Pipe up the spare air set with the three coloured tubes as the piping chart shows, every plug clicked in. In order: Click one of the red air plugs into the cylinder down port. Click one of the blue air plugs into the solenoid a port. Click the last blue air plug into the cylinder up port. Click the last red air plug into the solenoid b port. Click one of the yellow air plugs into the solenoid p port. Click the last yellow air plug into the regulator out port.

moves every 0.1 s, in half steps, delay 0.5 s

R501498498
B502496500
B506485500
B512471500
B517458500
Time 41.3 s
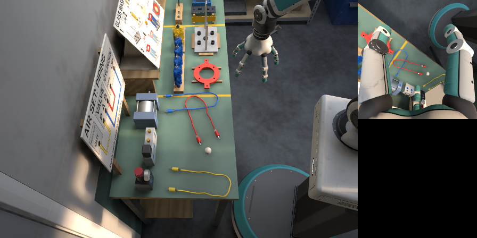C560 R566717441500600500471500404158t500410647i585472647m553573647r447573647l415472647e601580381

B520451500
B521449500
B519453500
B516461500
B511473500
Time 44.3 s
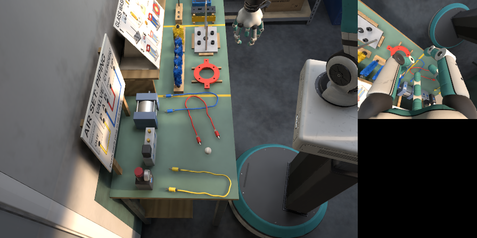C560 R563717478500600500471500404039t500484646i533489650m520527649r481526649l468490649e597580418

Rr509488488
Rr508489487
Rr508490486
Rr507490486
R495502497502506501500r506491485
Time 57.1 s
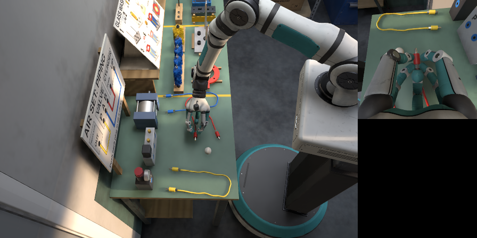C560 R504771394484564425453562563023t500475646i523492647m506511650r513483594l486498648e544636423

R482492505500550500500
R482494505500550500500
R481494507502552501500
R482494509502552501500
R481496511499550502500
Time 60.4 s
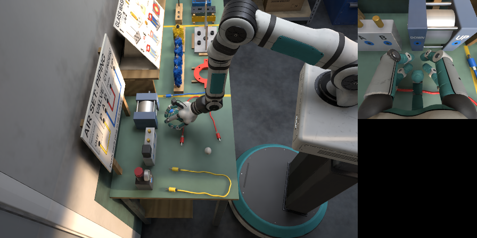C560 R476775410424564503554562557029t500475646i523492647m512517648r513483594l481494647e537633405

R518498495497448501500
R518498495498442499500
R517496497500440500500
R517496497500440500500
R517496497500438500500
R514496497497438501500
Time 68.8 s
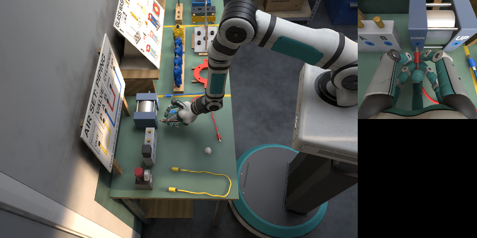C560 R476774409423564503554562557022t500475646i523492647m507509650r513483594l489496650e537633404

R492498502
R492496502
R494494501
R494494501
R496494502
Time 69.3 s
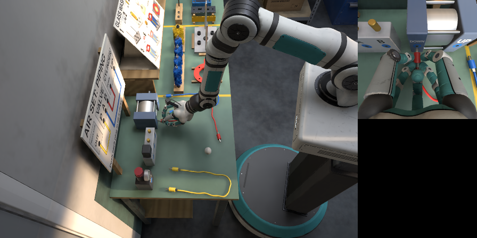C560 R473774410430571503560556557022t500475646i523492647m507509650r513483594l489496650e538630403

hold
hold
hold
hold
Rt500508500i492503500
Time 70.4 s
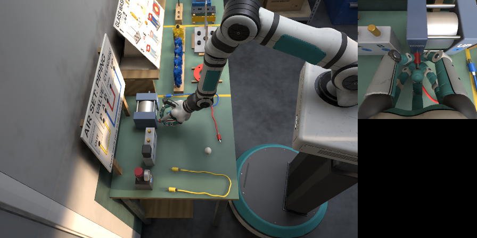C560 R471774410431572503561556557020t500479646i521493647m506510650r513483594l488497650e538629402

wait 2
R497498501501500503500
R496500502499500504500
R494500501498500506500
R492498502499500509500
R486494503501500513500
R479492503502500516500
R477492502499500512500
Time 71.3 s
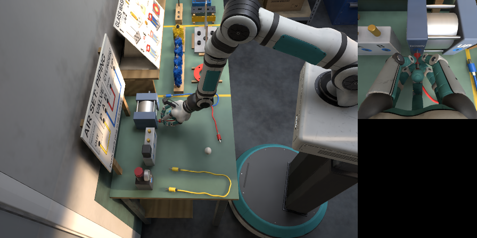C560 R471774410430572503560556557017t500484646i516495647m506510650r513483594l488497650e538630402

R474490502l511500495
R472490503m496489495
R470492502m496489495l512499495
R469492503
R473492504
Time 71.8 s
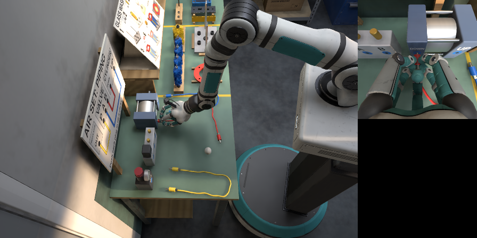C560 R469774410425566503555561557018t500484646i516495647m505513650r513483594l486500651e537633403

hold
R477496502
R487500501
R497502501
R506506502
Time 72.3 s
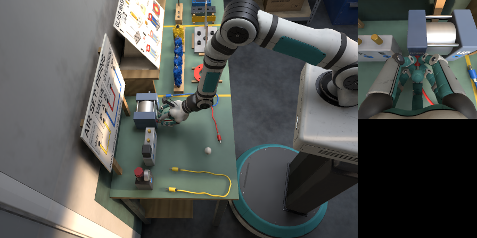C560 R467772410425566502555561556019t500484646i516495647m503515650r513483594l484502651e537632403

R509504501
R509502501m494492495l510503495
Rm493494496
Rm492495496l508506496
hold
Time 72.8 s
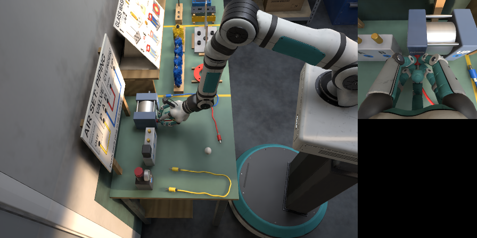C560 R468773410424565502555562557018t500484646i516495647m505513650r513483594l486500651e537632403

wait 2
Rt500492500i508497500m504505500l497499500
Rm505507501l492497501
Rm506507501
Ri503499500m505506500l492497500
R502498501m503503499l494498500
Rm501501498l497498499
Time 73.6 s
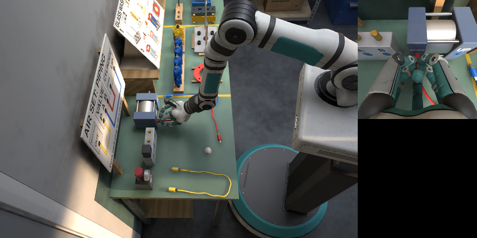C560 R469774410423564503554562557017t500484646i516495647m506510650r513483594l488497651e537633403

Rm500499497l499499498
hold
Rl502501497
hold
hold
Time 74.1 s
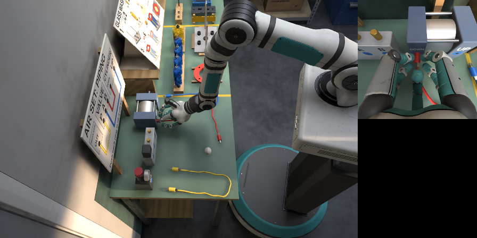C560 R469774410423564503554562557028t500476646i523492647m512518650r513483594l479494651e537633403

R512482501l501500499
R521464505
R536454522500496500500
R549458545500490500500
R552480569500486500500
R548506583500482500500
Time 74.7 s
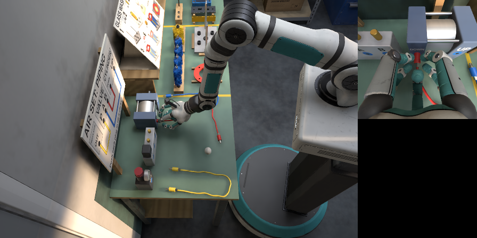C560 R469774410423564503554562557028t500476646i523492647m512516647r513483594l480494647e537634403

R540526573500484500500
R534536554500488500500
R524532533500492500500
R515524520
R509512508
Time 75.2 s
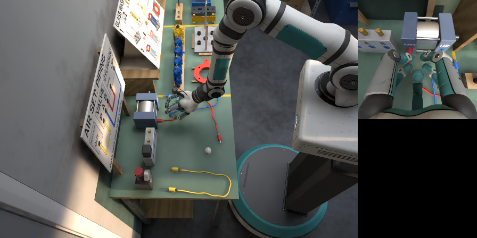C560 R479765419423564498551562560028t500476646i523492646m512516647r513483594l481494647e543624413

hold
hold
hold
hold
R494508494
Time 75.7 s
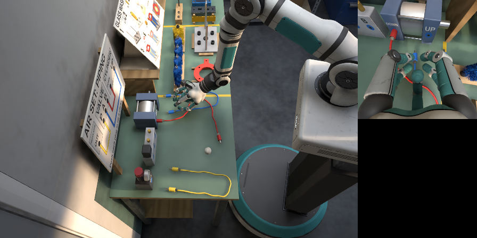C560 R487773432424564490544562565028t500476646i523492646m512516647r513483594l481494647e548632428

R485520490
R480530487500498500500
R477534487
R482532491
R487526494
R492518497
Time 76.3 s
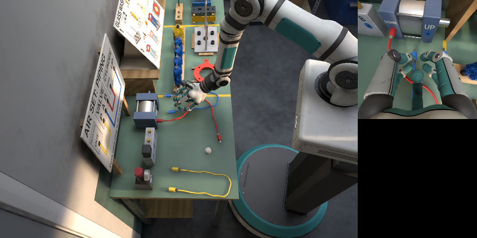C560 R486774432424564491544562565028t500476646i523492646m512516647r513483594l481494647e548633428

R496510499
R500504500
hold
R500500500
hold
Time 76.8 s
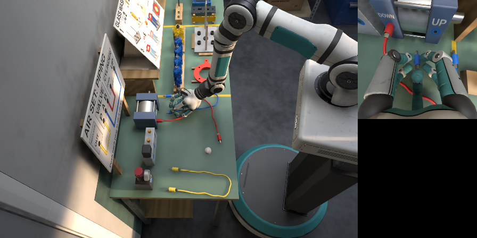C560 R481783429424565490544562565028t500476646i523492646m512516647r513483594l481494647e544642426

Rm499500500
Rm499501500
hold
Rm498502499l499501500
Rm499501500l508503500
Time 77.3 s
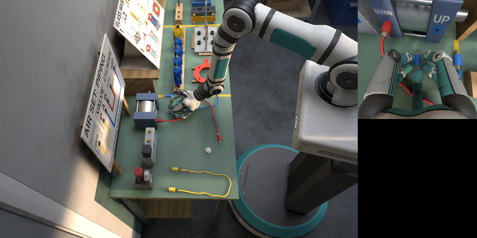C560 R480785429424565490544562565028t500476646i523492647m512516647r513483593l481493647e543644426

Rm494494499
Rm495493500
Rl508503499
Rl508503498
Rm497497499l508503499
Rl508504498
Rl510505496
Rl513507493
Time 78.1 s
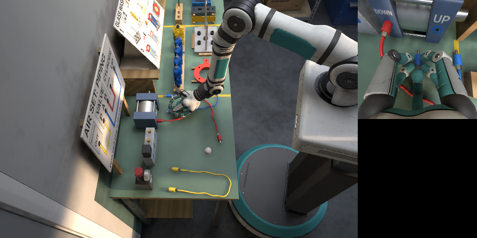C560 R480785429424565490544562565024t500476646i523492646m509513647r513483593l487495648e543644426

Rl512507492
hold
hold
R502486501499500502500
R503472499
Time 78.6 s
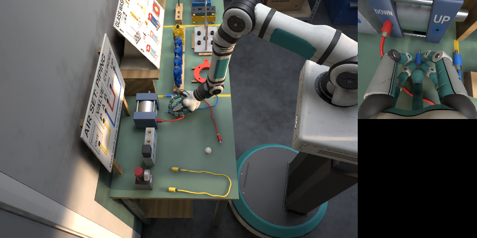C560 R480785429424565490544562565025t500476646i523492646m510512648r513483593l491496649e543644426

R501452496
R501436484500502500500
R500438454500506500500
R496452423500508500500
R494472405500508500500
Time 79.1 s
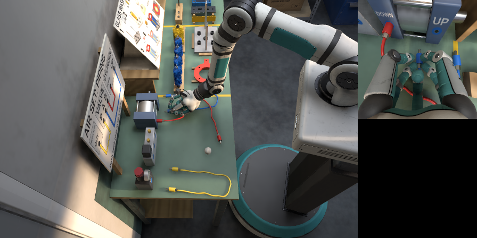C560 R480783429424564490544562565026t500476646i523492646m511514649r513483593l494498647e544643426

R496486398500510500500
R497492397500512500500
R497494397499510502500
R496494398501510503500
R496496401502508501500
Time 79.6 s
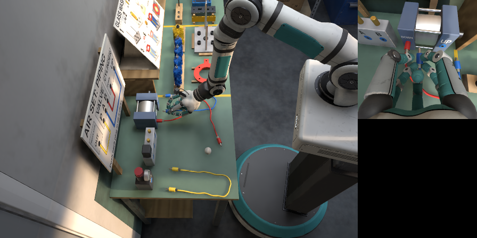C560 R479769417424564493547562563026t500476646i523492647m511514649r513483593l495498646e543629417

R494510416500506500500
R491524438
R492530468
R496526492
hold
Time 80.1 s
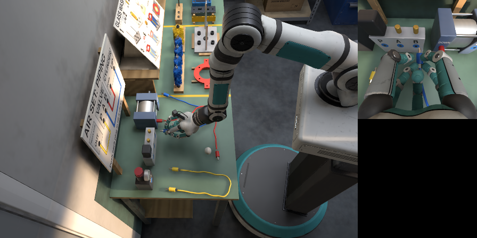C560 R477768389423564501552562558027t500476646i523492647m512515650r513483593l495499646e536626390

R502502501
hold
R502498501
hold
R502498501500502500500
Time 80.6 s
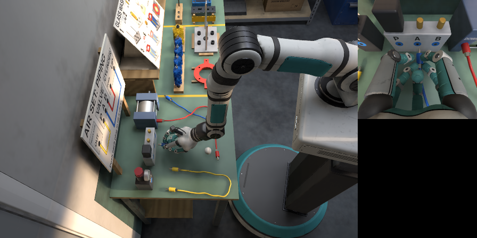C560 R475774377423564502553562557027t500476646i523492647m512515650r513483593l495499646e534632377

hold
hold
hold
hold
R503496502
R504496505
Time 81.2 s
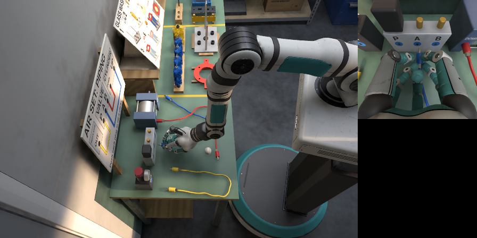C560 R475774377423564503554562557027t500476646i523492647m512515650r513483593l495499646e534633376

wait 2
R503498499
hold
R498498499499500497500
R491498496499502490500
R487496494499502487500
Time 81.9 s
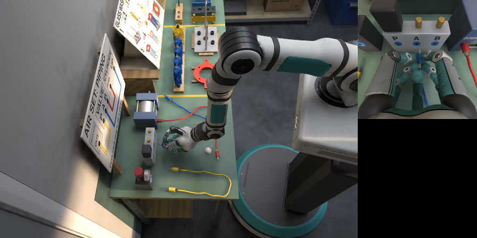C560 R475774378423564503554562557027t500476646i523492647m512515650r513483593l495499646e534633377

R487496494501502488500
R489496495500502493500
R491498499
R492498502
R493498503
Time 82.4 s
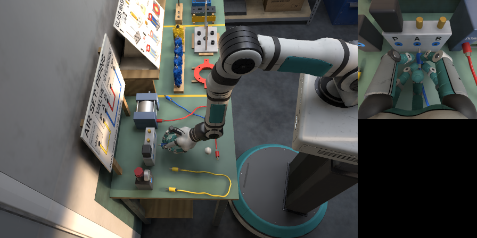C560 R474774377425567503556560556027t500476646i523492647m512515650r513483593l495499646e534632376

R494496501
R494496501
R494496501500500500500
hold
hold
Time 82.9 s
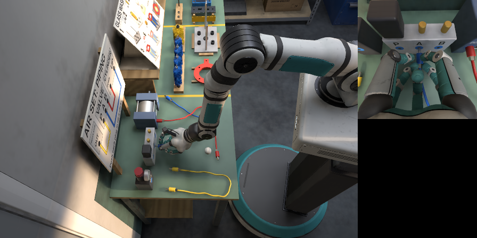C560 R471774376429571504560557556027t500476646i523492647m512515650r513483593l495499646e535630375

hold
hold
hold
Rt500508500i493503500l495495501
Rl493492501
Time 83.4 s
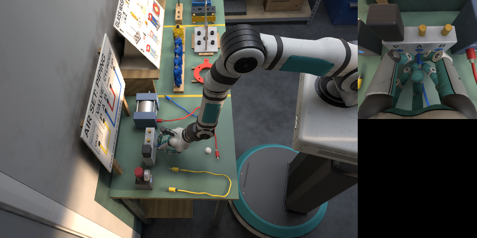C560 R469774376430571504561557556027t500476646i523492647m511516650r513483593l495500646e535630375

Rl494491501
Rl495492501
Rl500497501
Ri499500500l503503500
Rl505506499
Rl505506499
Rl508509497
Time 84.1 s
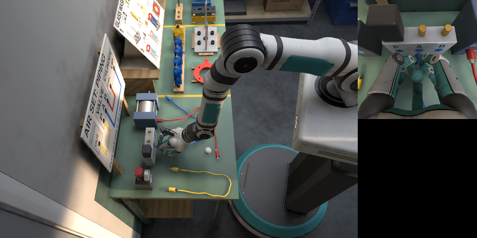C560 R469774376430571504561557556019t500483646i517495647m507513648r513483593l489493647e535630375

Rl508511496
Rl510512494
Rl512511491
Rl512507491
R501498503l509501494
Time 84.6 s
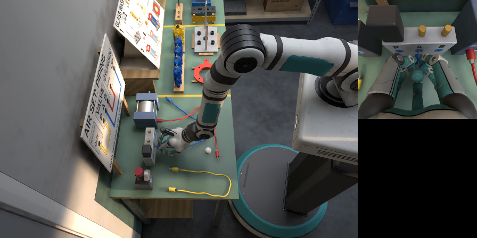C560 R469774376430571504561557556019t500484646i516495647m507514648r513483593l489494648e535630375

R499498504
R498496503499498504500
R493496503500498507500
R491496503499498509500
R486494503499498512500
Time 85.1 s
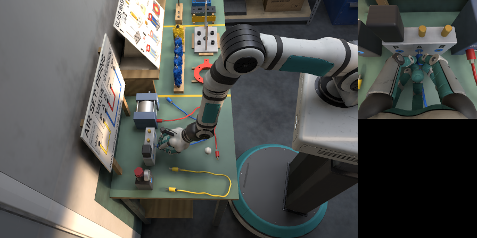C560 R469774376430571504561557556022t500484646i516495647m511517650r513483593l494502646e535630375

R482492502501498513500l497491502
R477490502l497486503
R476490503l496484503
R476492503499500504500l499485502
R481494499l501498500
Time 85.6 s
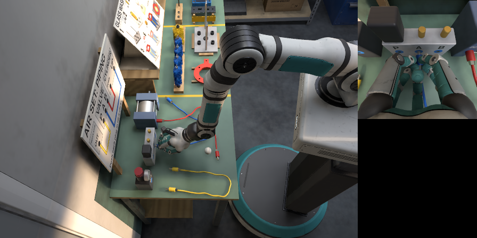C560 R469774377427568503557559556022t500484646i515495647m510518650r513483593l493503645e534631376

R491496499l503505499
R491494499t500501500l503506498
Rt500501501i501498501l503505499
R500498500i502496501
R512502501t500498502i503494503l502501499
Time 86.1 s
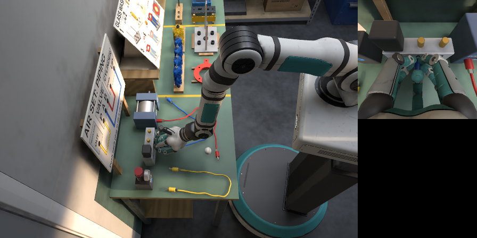C560 R464773377424565503554562557019t500484646i515495647m508513648r513483593l489490648e534632377

R522506500t500496502i505493503
R527506499t500497501i505494503l502501498
R524504500t500498500i500501500l504503497
R514504500i498504499l505505496
Ri497505498l506506496
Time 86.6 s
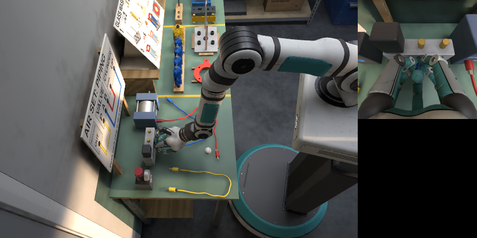C560 R464772377423564503554562557017t500487646i514496646m509512648r513483593l490496648e534633377

R506502502t500501500l506508496
Rl506508496
Rl505509497
hold
hold
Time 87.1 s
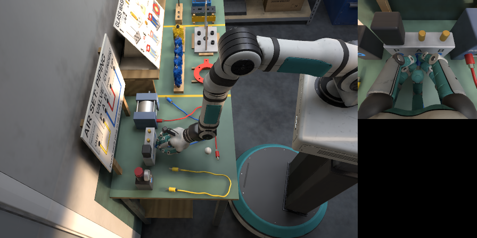C560 R467774377423564503553562557019t500483647i517493648m511509648r513483593l492496646e534633376

Rt500492499i507498499m502503500l492497501
Rm503504500
Rt500493500i507498500m503505500l492496501
Rl492497500
Rm499502500l492497500
Rm498501499l495499499
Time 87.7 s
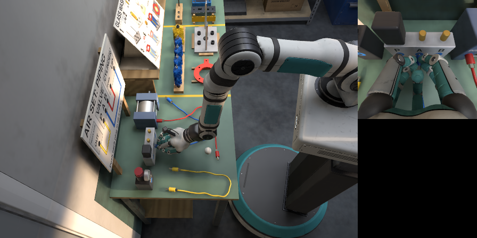C560 R468773376423564502553562557019t500484647i516495647m512510648r513483593l493498647e534633376

Rm497501499
hold
hold
hold
hold
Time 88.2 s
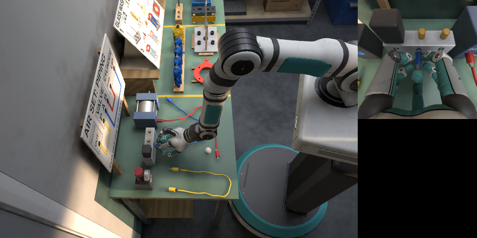C560 R468774377423564502554562557028t500476647i523493646m514515648r513483593l482494647e534633376

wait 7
R504502505
R503506509
R503504509
hold
hold
hold
hold
Rt500508500i492502500m495493500l508503500
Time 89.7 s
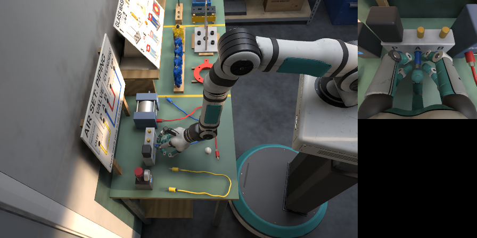C560 R468775378423564503554562557027t500476647i523493647m512516647r513483593l481494646e534634377

hold
Ri493502500m495493500l508503500
Rm495494499l508503499
Rm495495499l508502499
Rt500502499m493492497l508502499
Rt500503498m491490495l508502499
Rt500501499m489488491l510503497
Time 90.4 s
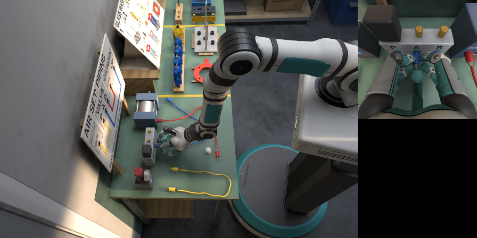C560 R468775378423564503554562557021t500481647i519494647m509512648r513483593l485495647e533634377

Rt500502499m488489491l514505493
R497498501t500501499m489491493l515505492
hold
hold
R493496503
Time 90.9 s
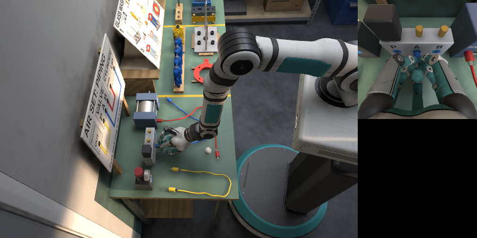C560 R469775378423564502554562557016t500484647i515495647m507509649r513483593l488496650e534634377

R489494505
R485492504
R479490503t500499501m499498498
R476490503m501499498
R472490503m504499499
R471492504m503494497
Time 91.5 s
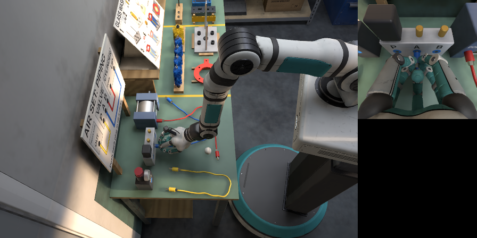C560 R469775378424565502554562557015t500485645i515495647m507509650r513483593l488496650e534634377

R469492506m503491497
R467492507
R464490507
hold
R468492508
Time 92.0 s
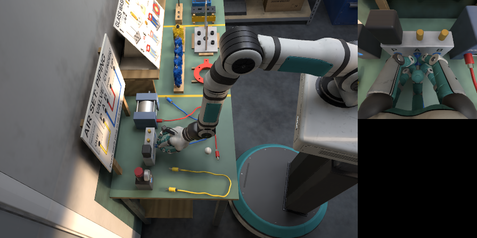C560 R467774378425566502555561557020t500484646i515495647m506515650r513483593l487503649e534633377

R478498507
R491502506
R498504506
R501502506
R501500506m501494498l514501493
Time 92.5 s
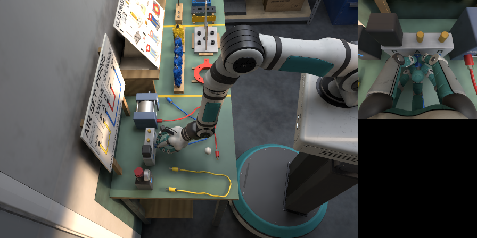C560 R467773378425566502555561557021t500484646i515495647m506517649r513483593l486505649e534633378

Rl513503493
Rm499496497l513504493
Rm500496497l513505493
Ri500501499
Ri500502499
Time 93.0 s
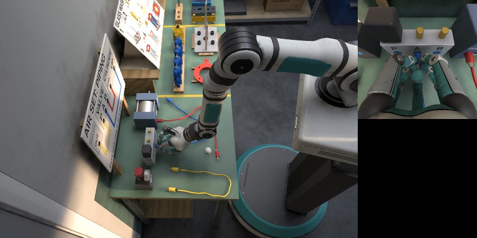C560 R468775378424565502554562557019t500484646i515495647m510511649r513483593l489499649e534634377

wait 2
Ri500499500m504506500l492497501
Rm505507500
Rl492497501
Rm502503501l491497501
Rm499499501l493497501
Rm498497500l498499500
Rl504501500
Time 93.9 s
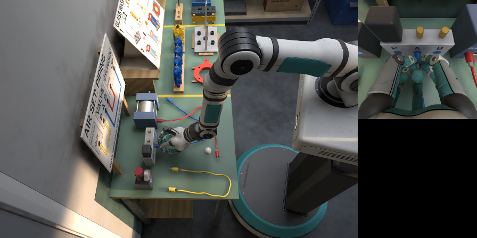C560 R468775378424564502554562557020t500484646i516495646m512512647r513483593l487499649e534634377

hold
Rm499500500l504501499
Rm499502499l501499497
Rm498502499l498497498
Rl498498498
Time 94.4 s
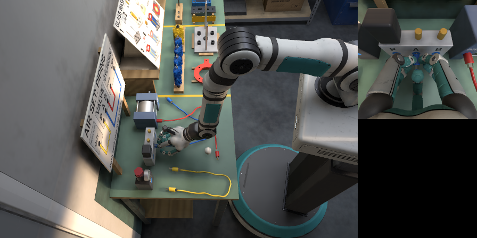C560 R468775378423564503554562557022t500484646i515495646m514515648r513483593l478495650e534634378

Rl499499499
R504500501m500501500
R506500499l500499499
R506500499
hold
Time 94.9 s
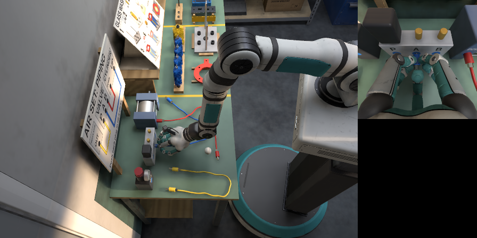C560 R468775378423564503554562557022t500484646i515495646m512515647r513483593l482495648e534634378

hold
Rt500501500
Rm495493500l508503500
Rt500502500
Rt500502499m495493500l508503500
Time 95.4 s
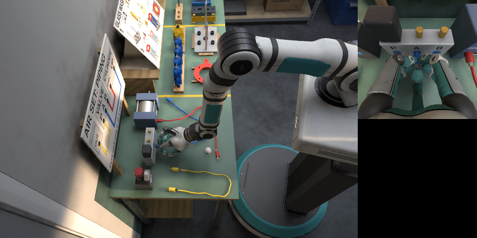C560 R468775378423564503554562557022t500484646i515495646m512516647r513483593l481494646e534634377

Rt500502498m495494499l507502499
Rm495494499l508503499
Rt500502498m494494499
Rm494494498l508503498
Rt500500499m491491495l511505496
Rt500499501m489488492l514506494
Rt500498502m489489491l516507490
